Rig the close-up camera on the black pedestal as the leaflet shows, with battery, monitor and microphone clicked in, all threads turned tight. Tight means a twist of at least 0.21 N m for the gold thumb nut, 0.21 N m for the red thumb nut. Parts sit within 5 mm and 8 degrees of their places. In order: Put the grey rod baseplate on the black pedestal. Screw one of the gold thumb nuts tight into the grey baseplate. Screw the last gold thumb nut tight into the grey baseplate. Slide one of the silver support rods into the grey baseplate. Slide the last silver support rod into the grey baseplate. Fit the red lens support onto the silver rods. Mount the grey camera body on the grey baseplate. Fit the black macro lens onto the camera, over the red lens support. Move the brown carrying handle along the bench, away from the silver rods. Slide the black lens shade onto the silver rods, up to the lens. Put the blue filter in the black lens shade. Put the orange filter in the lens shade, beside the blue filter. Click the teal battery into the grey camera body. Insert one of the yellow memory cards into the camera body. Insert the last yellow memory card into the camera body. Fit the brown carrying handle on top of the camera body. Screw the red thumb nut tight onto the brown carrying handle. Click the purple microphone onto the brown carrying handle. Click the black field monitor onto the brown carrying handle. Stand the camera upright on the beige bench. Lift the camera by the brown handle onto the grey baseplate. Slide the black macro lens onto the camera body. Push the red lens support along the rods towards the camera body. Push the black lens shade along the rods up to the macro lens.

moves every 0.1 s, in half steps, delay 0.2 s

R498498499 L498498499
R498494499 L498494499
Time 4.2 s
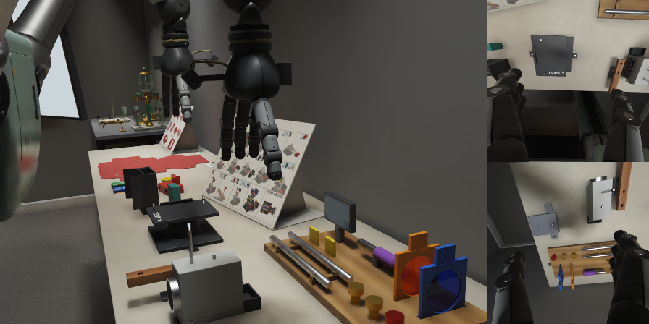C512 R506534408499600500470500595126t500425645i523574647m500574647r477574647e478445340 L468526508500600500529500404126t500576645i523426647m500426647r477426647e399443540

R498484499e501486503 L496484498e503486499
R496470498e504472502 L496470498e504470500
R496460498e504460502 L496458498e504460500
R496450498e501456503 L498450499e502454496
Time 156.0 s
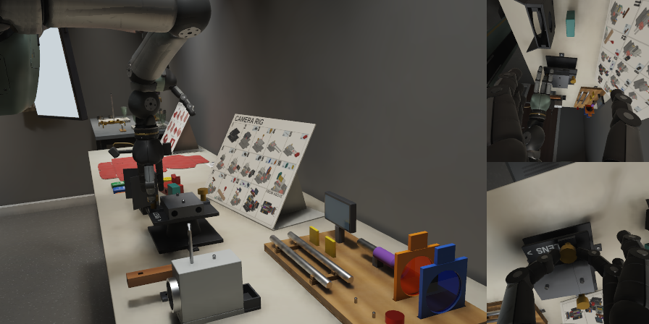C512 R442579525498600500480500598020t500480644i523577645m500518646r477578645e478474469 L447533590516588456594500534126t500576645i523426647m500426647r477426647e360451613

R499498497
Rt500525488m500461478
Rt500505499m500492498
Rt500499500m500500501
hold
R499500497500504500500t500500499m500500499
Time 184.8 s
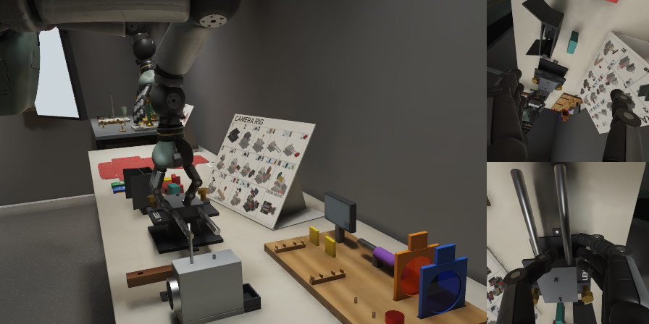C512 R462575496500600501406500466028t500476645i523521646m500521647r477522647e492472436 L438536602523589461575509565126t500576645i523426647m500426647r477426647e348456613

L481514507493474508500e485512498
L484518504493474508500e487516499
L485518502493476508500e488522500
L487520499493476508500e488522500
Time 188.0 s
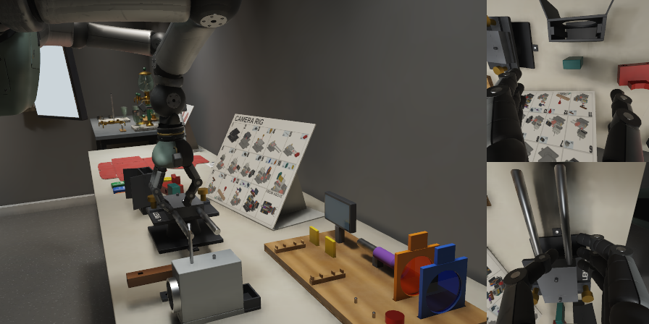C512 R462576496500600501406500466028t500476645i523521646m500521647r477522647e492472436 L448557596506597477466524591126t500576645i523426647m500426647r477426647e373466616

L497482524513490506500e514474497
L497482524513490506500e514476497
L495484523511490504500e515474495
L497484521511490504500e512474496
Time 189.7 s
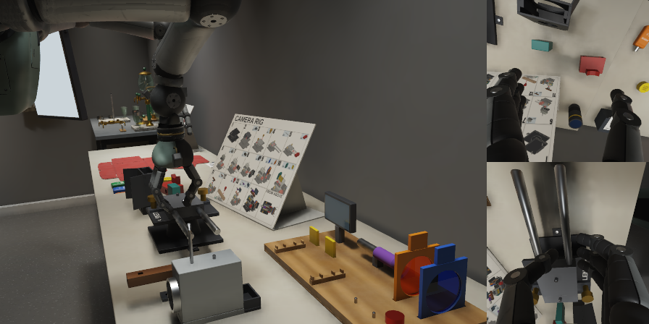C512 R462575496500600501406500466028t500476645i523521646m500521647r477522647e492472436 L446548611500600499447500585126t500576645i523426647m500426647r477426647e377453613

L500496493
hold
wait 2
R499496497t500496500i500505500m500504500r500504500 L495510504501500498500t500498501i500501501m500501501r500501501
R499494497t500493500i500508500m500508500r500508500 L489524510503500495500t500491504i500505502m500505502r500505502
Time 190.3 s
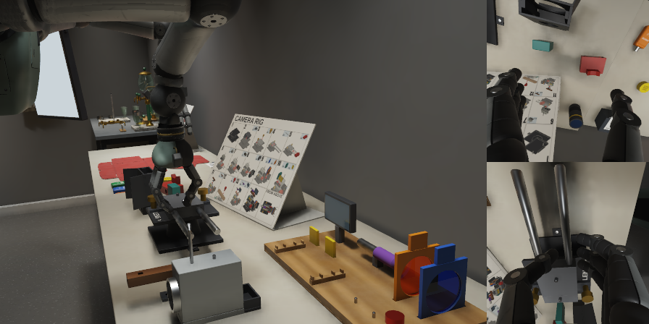C512 R462575496500600501406500466028t500476645i523521646m500521647r477522647e492472436 L447548611500600499447500585126t500576645i523426647m500426647r477426647e377453613

R498490499t500490500i500511500m500511500r500511500 L480546521504500493500t500498501i500501500m500501500r500501500
R498484496t500488500i500512500m500512500r500512500 L471568532506500490500t500491503i500505501m500505501r500505501e463552511
R504476486502500501500t500487500i500512500m500512500r500512500 L465592542508500486500t500484504i500508502m500508502r500508502e446570512
R515468472506500501500t500487500i500512500m500512500r500512500 L461608549510502483500t500479504i500510503m500510503r500510503e441576509
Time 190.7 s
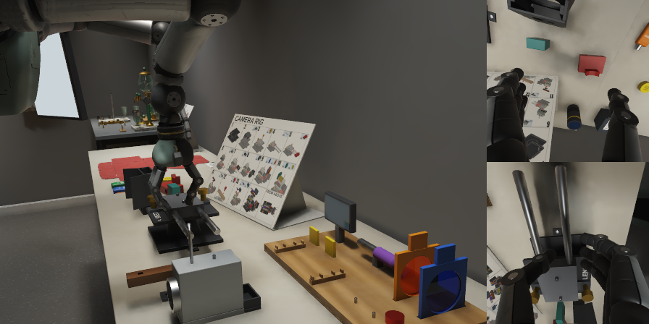C512 R463573496500600501406500466046t500468645i523531646m500531647r477532647e492471436 L443559616505600503447500585124t500571647i523429648m500429648r477429648e371460615

R529460448510500503500t500487500i500512500m500512500r500512500 L464602548509500485500t500507496i500496498m500496498r500496498e451558503
R543454425513500506500t500490500i500510500m500510500r500510500 L469588540508500486500t500514495
R556448403516500508500t500493500i500506500r500506500e490470338 L482566526506500490500
R565442388519500507500e469470311 L488550516504500493500
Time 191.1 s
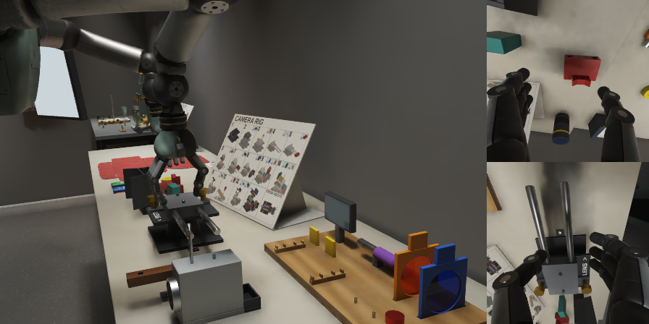C512 R467567489498600506406500466070t500456645i523544646m500544647r477544647e494466417 L436579626514599508447500585110t500561649i523433649m500433649r477433649e361472616

R570440381519500507500e444482310 L497532505i500499500m500499500r500499500e502518497
R570442381521500508500e423492322 L498518499
R568442384521500508500 L497510501
R568440384519500507500 L502502501501500498500
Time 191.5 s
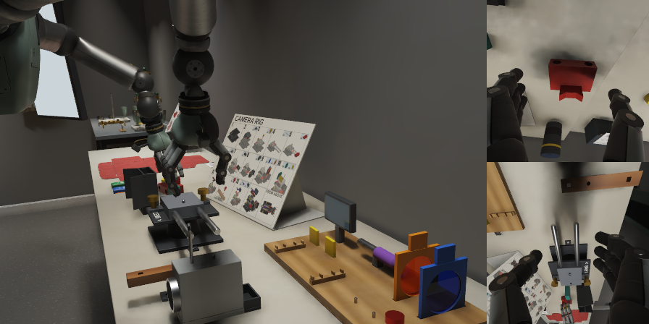C512 R482554465492598521406500466079t500451645i523548646m500548647r477548647e482462375 L434589629517598511447500585126t500573645i523428646m500428646r477428646e361476616

R569440383518500509500
R566444388518500509500
R557452401516500508500
R545460422513500506500
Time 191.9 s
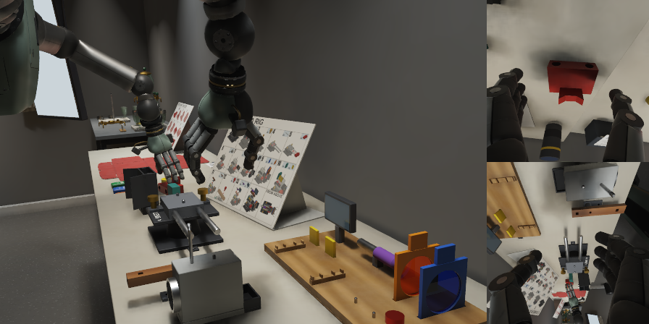C512 R496541440487593536406500466080t500451645i523548646m500548647r477548647e463464352 L434590630518598511447500585126t500574645i523428647m500428647r477428647e361476616

R529472448508500502500
R517484468504500500500 L497500501
R508492486 L497500501
R500496496500500500500
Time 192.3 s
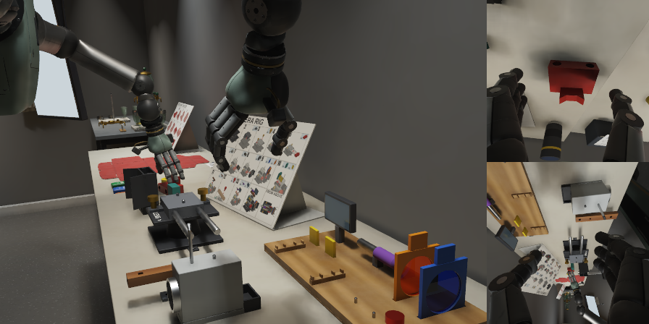C512 R505533425484588544406500466080t500451645i523548646m500548647r477548647e458465348 L434590630518598511447500585126t500574645i523428647m500428647r477428647e361476616

hold
hold
L497502501t500498500i500501500m500501500r500501500
L498508503t500495500i500505500m500505500r500505500
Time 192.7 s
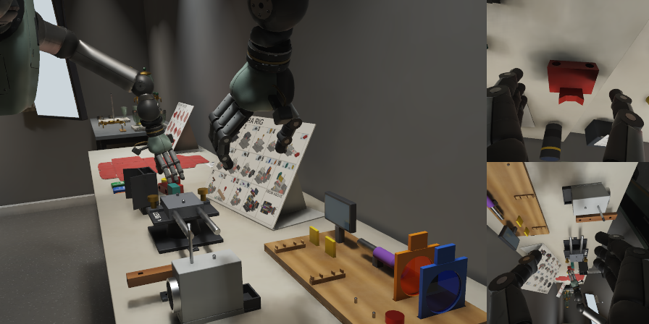C512 R506533425484588545406500466080t500451645i523548646m500548647r477548647e458465348 L434590630518598511447500585126t500574645i523428647m500428647r477428647e361476616

L499516506501498498500t500492500i500508500m500508500r500508500
L498524508t500490500i500510500m500510500r500510500
L499532509500498500500t500490500i500510500m500510500r500510500
L503534507t500492500i500511500m500511500r500511500
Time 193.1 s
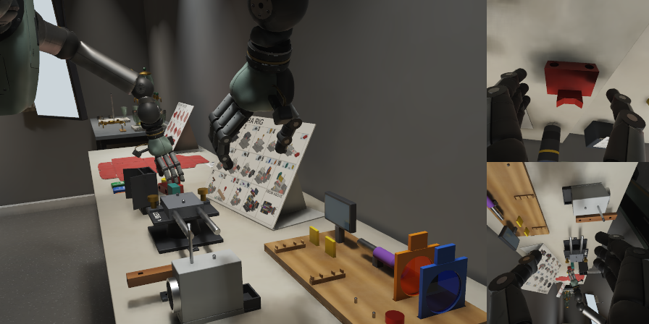C512 R506533425484588544406500466080t500451645i523548646m500548647r477548647e458465348 L434593631518598512446500584112t500566645i523436647m500436647r477436647e363477616

L503528502t500494500i500511500m500511500r500511500
L502518501t500494500i500511500m500511500r500511500
L500508500501500498500t500494500i500511500m500511500r500511500
Lt500493500i500510500m500510500r500510500
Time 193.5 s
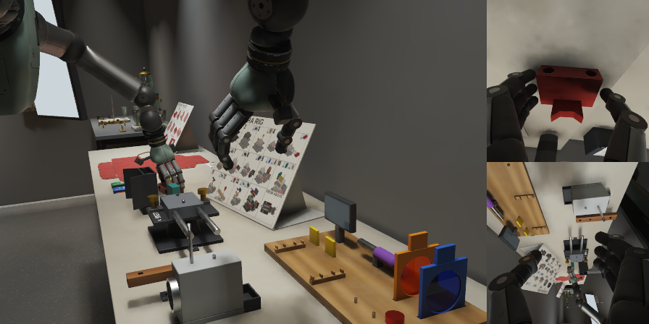C512 R506533425484588544406500466080t500451645i523548646m500548647r477548647e458465348 L435600633518598512446500584091t500558646i523449647m500449647r477449647e367479616

Lt500492500i500499500m500504500r500504500
Lt500485501i500506500m500506500r500506500
Lt500465497i500516499m500516499r500516499
Lt500451490i500526497m500525497r500525497
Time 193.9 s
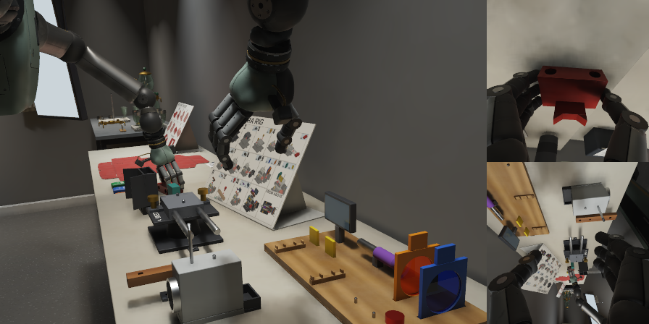C512 R506533424484588544406500466080t500451645i523548646m500548647r477548647e458465348 L435600633518598512446500584084t500555645i523453647m500454647r477454647e367479616

hold
Lt500449487i500531495m500531495r500531495
Lt500450487
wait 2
L498496499
L498492499
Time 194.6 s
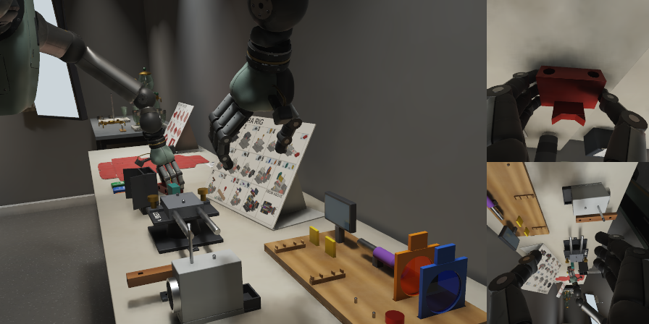C512 R506533425484588544406500466080t500451645i523548646m500548647r477548647e458465348 L435600633518598512446500584081t500552645i523454647m500454647r477454647e367479616

L500482500
L499474497
L502464489
L505454480
L510450460
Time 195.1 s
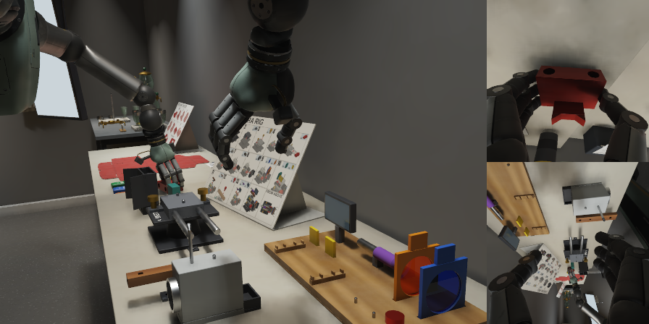C512 R506533425484588544406500466080t500451645i523548646m500548647r477548647e458465348 L435597632518598512446500584081t500552645i523454647m500454647r477454647e364478616

L516446439
L523444420499500502500e512482503
L526442406e527482502
L528440400e537482501
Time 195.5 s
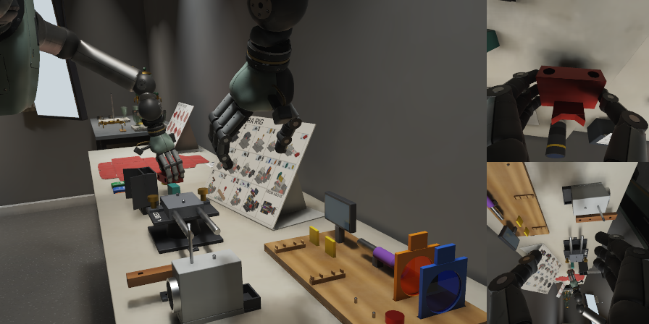C512 R506533425484588544406500466080t500451645i523548646m500548647r477548647e458465348 L438586622518598512446500584081t500552645i523454647m500454647r477454647e363475616

L528440395499502502500e547484500
R498498499 L529446394498508503500
L528454391498514503500
L529464389500526504500
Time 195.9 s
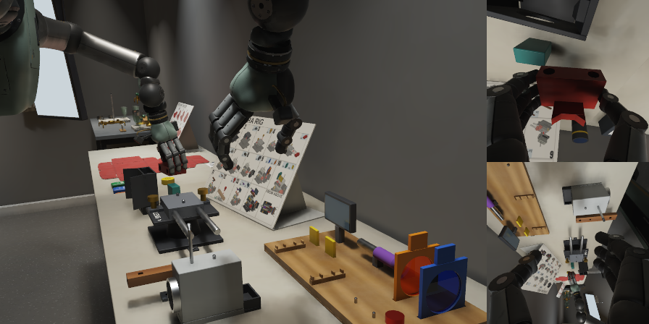C512 R506533424484588544406500466080t500451645i523548646m500548647r477548647e458465348 L445573600518598511447500585081t500552645i523454647m500454647r477454647e372471616

L529472389499536506500e592486483
L530480385499544506500e599484476
L529486382499550506500e604486467
L528490384497554505500e598490461
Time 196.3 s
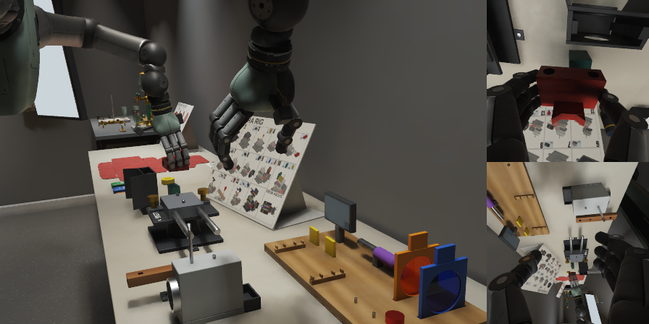C512 R506533425484588544406500466080t500451645i523548646m500548647r477548647e458465348 L452566575516599506467499594081t500552645i523454647m500454647r477454647e391468612

L529488382497556505500e598490454
L527488386498554503500e591496450
Re502492504 L529488387496554502500e587494445
L529488382495556501500e586494435
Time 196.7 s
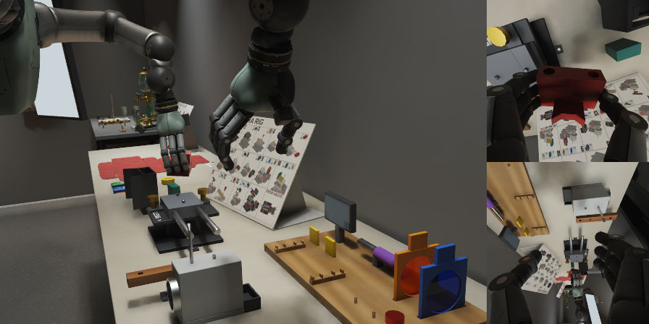C512 R506533424484588544406500466080t500451645i523548646m500548647r477548647e458465348 L459564549513599499507500600081t500552645i523454647m500454647r477454647e413466602

L530488385496554500500e581494432
Re505504503 L527490386496554500500e574498428
L527490386496554500500e568500422
L530488385494554499500e561498422
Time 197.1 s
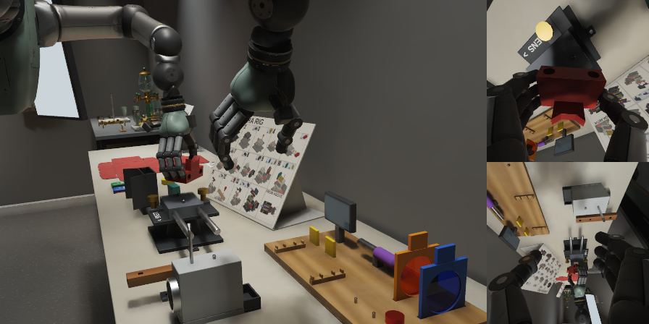C512 R506533424484588545406500466080t500451645i523548646m500548647r477548647e458463348 L466562523510599492547502588081t500552645i523454647m500454647r477454647e431465587

L531486383493554496500e556496419
L527492386494552494500e551500416
L524502391494546494500e544506412
L525518396494538494500e539516409
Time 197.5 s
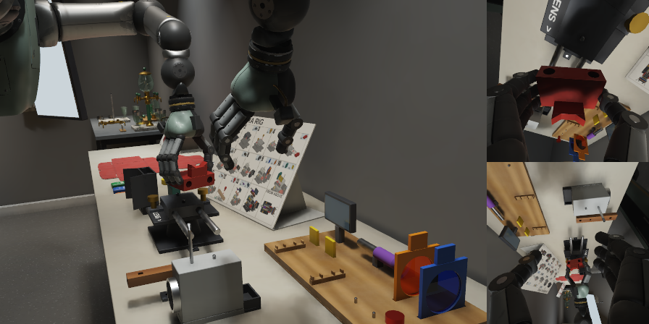C512 R507533424484588545406500466080t500451645i523548646m500548647r477548647e458464348 L473560496507599485579504561081t500552645i523454647m500454647r477454647e443465569

Re505494503 L523536404496530495500e530526411
L520556416499518495500
L517568429500508493500
L511566443500504496500
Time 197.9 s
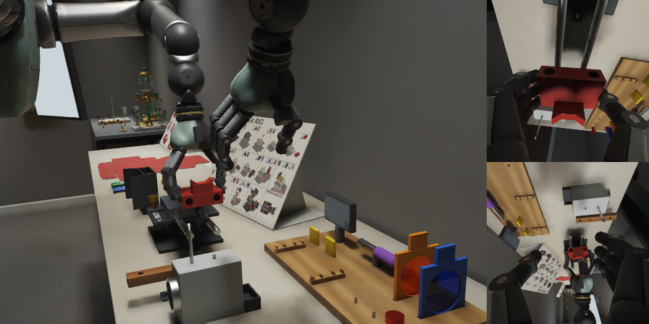C512 R507533424484588545406500466080t500451645i523548646m500548647r477548647e458464348 L480567473505598480593503538081t500552645i523454647m500454647r477454647e451470549

L508556460500500496500
L502538480
L499524495
L495508504
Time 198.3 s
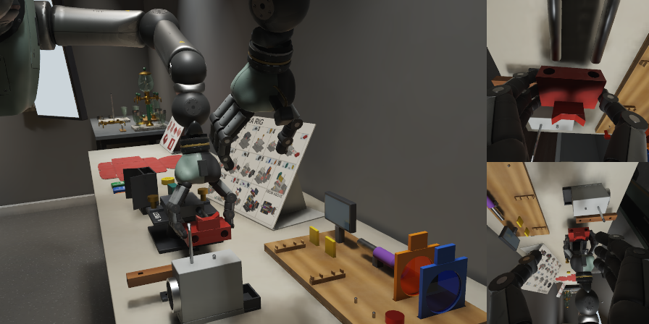C512 R506533424484588545406500466080t500451645i523548646m500548647r477548647e458464348 L483581462508598481594500535081t500552645i523454647m500454647r477454647e453479538

L494500510
L495496509501500498500
L496498507
hold
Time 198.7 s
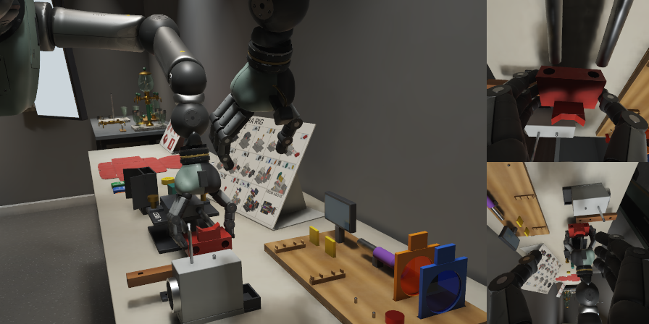C512 R506533424484588545406500466080t500451645i523548646m500548647r477548647e458464348 L482583463508598481593499536081t500552645i523454647m500454647r477454647e452480538

hold
L497496501
hold
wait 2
L496496502
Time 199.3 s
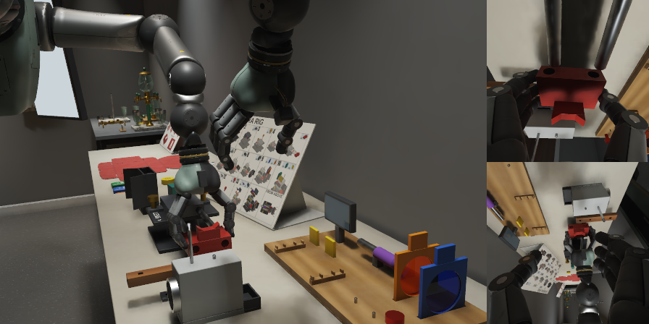C512 R506533424484588545406500466080t500451645i523548646m500548647r477548647e458464348 L482583463509598481593499535081t500552645i523454647m500454647r477454647e452480539

L495496504
hold
L498498503
hold
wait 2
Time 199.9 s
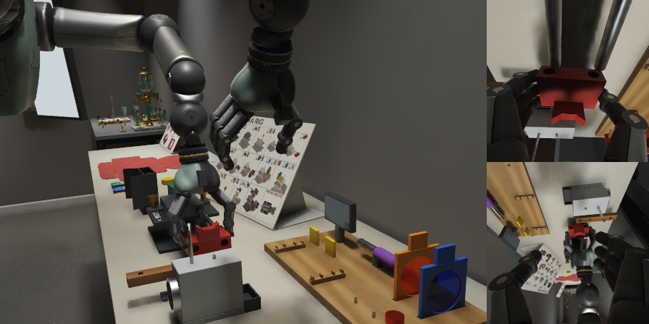C512 R506533424484588545406500466080t500451645i523548646m500548647r477548647e458464348 L482583464509598481593499536081t500552645i523454647m500454647r477454647e452480539

L499498502499500502500
L501498505
L505498508497500501500
L504498509497500501500
L499498509
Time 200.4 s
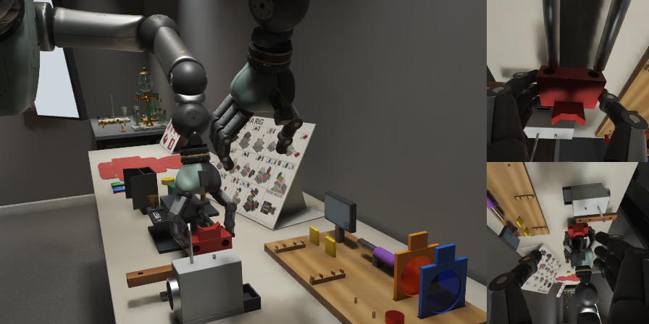C512 R506533424484588545406500466080t500451645i523548646m500548647r477548647e458464348 L483583464508598481594500535081t500552645i523454647m500454647r477454647e452480540

L496498507
L494496506
L494496506
L497496505
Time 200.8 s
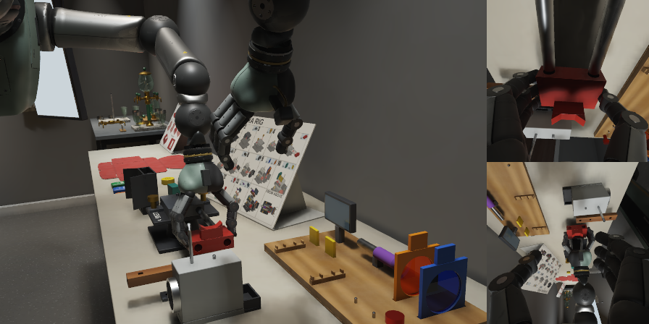C512 R506533424484588545406500466080t500451645i523548646m500548647r477548647e458464348 L483583465507598480593500536081t500552645i523454647m500454647r477454647e452480541

L497498505
L496498507
L495496509
L495496509
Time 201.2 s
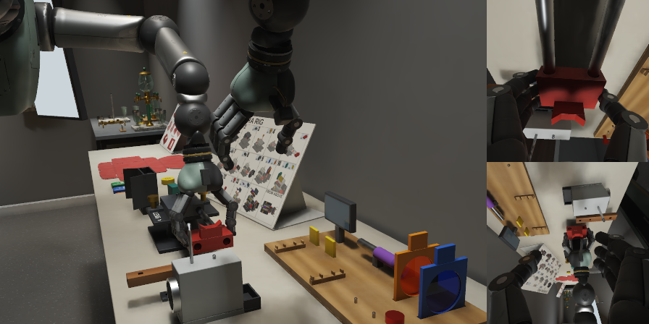C512 R506533424484588545406500466080t500451645i523548646m500548647r477548647e458464348 L483583466507598480593500536081t500552645i523454647m500454647r477454647e452480542

L494496506
hold
hold
hold
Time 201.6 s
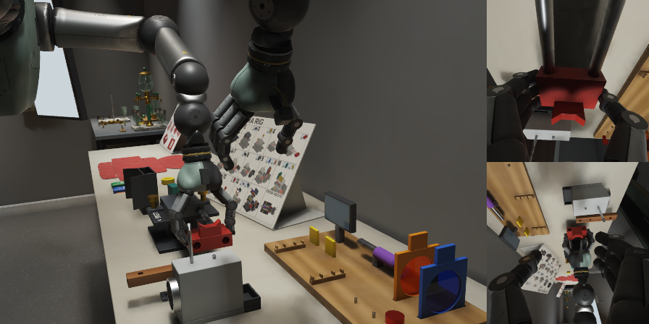C512 R506533424484588545406500466080t500451645i523548646m500548647r477548647e458464348 L482583468507598480593500535081t500552645i523454647m500454647r477454647e452480543

L494498510
L490498520
L488496532
L485496540
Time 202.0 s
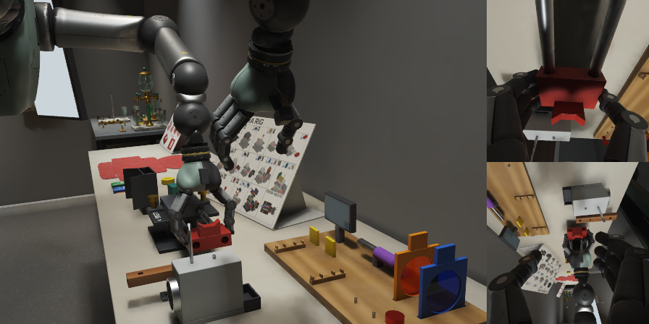C512 R506533424484588545406500466080t500451645i523548646m500548647r477548647e458464348 L481583469507598480593500535081t500552645i523454647m500454647r477454647e451480545

L482498541e493494531
L481498542e493488531
L481498542e490494536
L481498542e488496539
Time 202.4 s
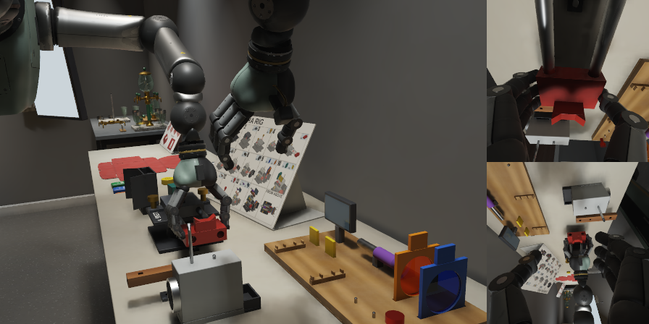C512 R506533424484588545406500466080t500451645i523548646m500548647r477548647e458464348 L478583479507598480593500536081t500552645i523454647m500454647r477454647e450478554

L484496542
L484496542
L481498542
L481498542
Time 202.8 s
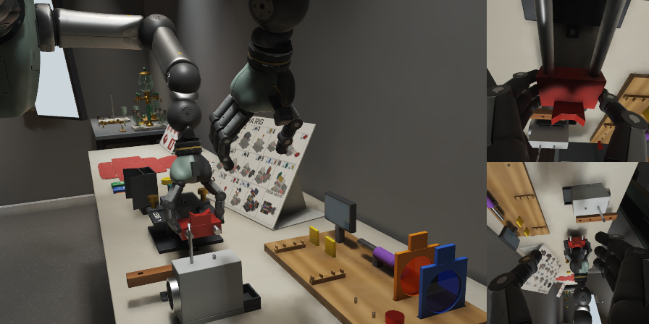C512 R506533424484588545406500466080t500451645i523548646m500548647r477548647e458465348 L475583487507598480593500535081t500552645i523454647m500454647r477454647e447477562

L483498544
L483498544
L481496542
L482498541
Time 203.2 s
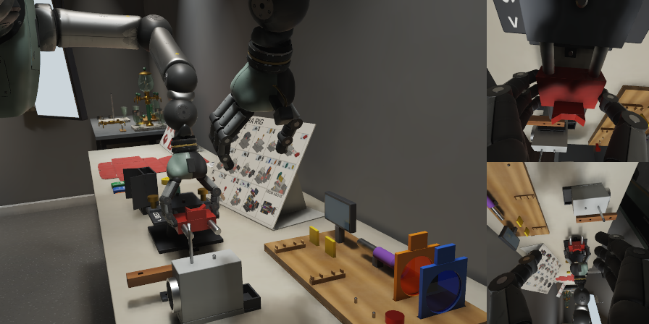C512 R506533424484588545406500466080t500451645i523548646m500548647r477548647e458465348 L472583496507598480593500536081t500552645i523454647m500454647r477454647e443476571

L486498531
L490498524
hold
hold
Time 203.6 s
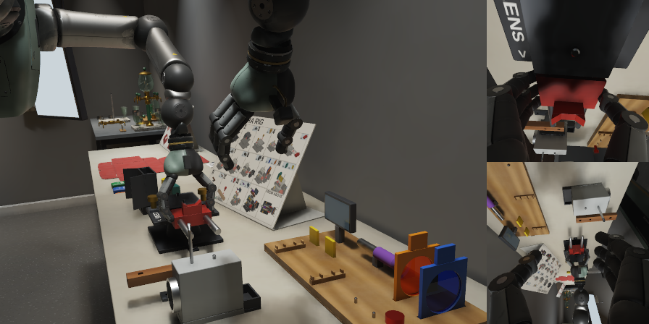C512 R506533424484588545406500466080t500451645i523548646m500548647r477548647e458465348 L469583503508598480593500536081t500552645i523454647m500454647r477454647e439475577

hold
hold
hold
R492502505496506502500t500499500i500501500m500501500r500501500 Lt500461494i500524497m500524497r500524497
R488510504491516506500t500495500i500505500m500504500r500505500 L497498505500502500500t500486500i500508500m500508500r500508500
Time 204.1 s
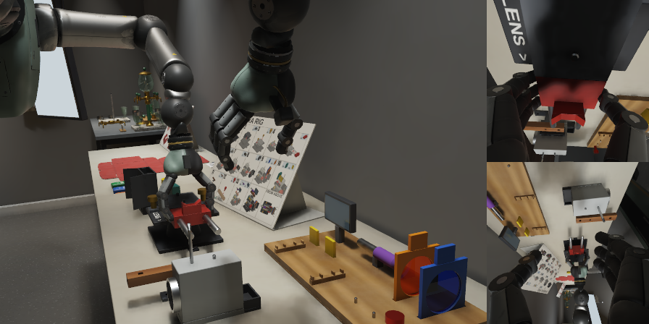C512 R506533424484588545406500466080t500451645i523548646m500548647r477548647e458465348 L469583503507598480593500536081t500552645i523454647m500454647r477454647e439475577

R480522506485530510500t500492500i500508500m500508500r500508500 Lt500501500i500499500m500499500r500499500
R473534510478544513500t500489500i500511500m500510500r500511500 L498500503500500500500
R464548513472562516500t500491500i500509500m500509500e509498505 Lm500499500r500499500
R458558515466578517500 L496498502t500500501i500499500
